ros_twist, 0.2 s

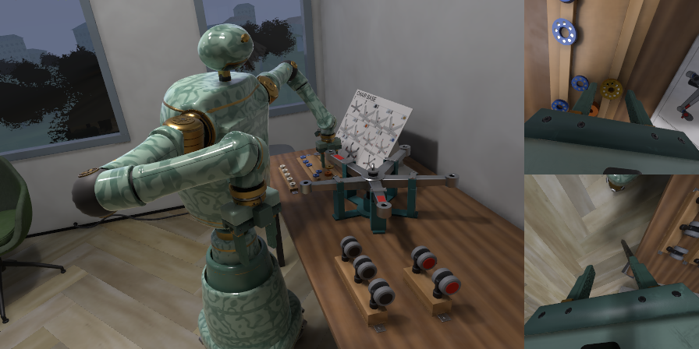R 370 -442 300, 0 0 -100, 42 91 0, 63. L 221 572 33, 1 0 -100, 80 61 0, 52. Base. Camera 684 -954 737, -44 80 -41, 90 42 -13

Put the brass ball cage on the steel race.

right_twist: {linear: {x: 0.000, y: 0.000, z: 0.000}, angular: {x: 0.00, y: 0.00, z: 0.00}}
right_gripper: {position: 0.063}
left_twist: {linear: {x: 0.000, y: -0.004, z: -0.025}, angular: {x: 0.00, y: 0.00, z: 0.00}}
left_gripper: {position: 0.052}
cmd_vel: {linear: {x: 0.000, y: 0.000}, angular: {z: 0.00}}
